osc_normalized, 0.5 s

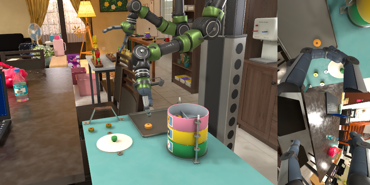R 475 -305 1146, 79 -17 -59, 58 -12 80, 126, tips 0 -75 146, 12 74 147, -12 74 147. L 574 213 898, -17 6 -98, 60 80 -6, 10, tips 0 21 146, 12 22 98, -12 -32 147. Base. Camera 1094 987 1288, -49 -81 -31, -85 53 -3

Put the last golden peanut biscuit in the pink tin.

[0.000, -0.002, -0.001, 0.000, 0.000, 0.000, -1.00, 0.000, 0.000, 0.000, 0.000, 0.000, 0.000, 0.000, 0.000, 0.000, -0.036, -0.116, -0.196, 0.050, 0.051, -0.227, 0.86, 0.000, 0.000, 0.000, 0.000, 0.000, 0.000, 0.000, 0.000, 0.000, 0.000, 0.000, 0.000]
